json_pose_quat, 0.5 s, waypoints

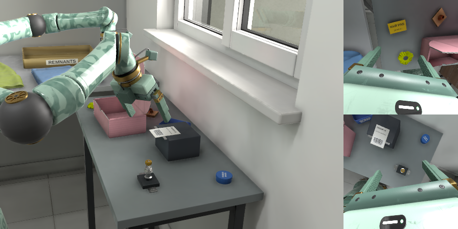R 573 -292 961, 44 15 -89, 55 -82 14, 110. L 627 355 904, 8 -19 -98, -21 -96 17, 101. Base. Camera 286 -1178 1345, 34 86 -38, 93 -36 4
{"right": {"position": [0.573, -0.292, 0.961], "rotation": [0.002, -0.924, -0.299, -0.238], "gripper": 0.110}, "left": {"position": [0.627, 0.355, 0.904], "rotation": [0.090, 0.990, -0.100, 0.051], "gripper": 0.101}, "base": [0.000, 0.000, 0.000]}

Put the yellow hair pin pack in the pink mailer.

{"left": {"position": [0.693, 0.344, 0.815], "rotation": [0.002, 0.994, 0.112, 0.003]}}
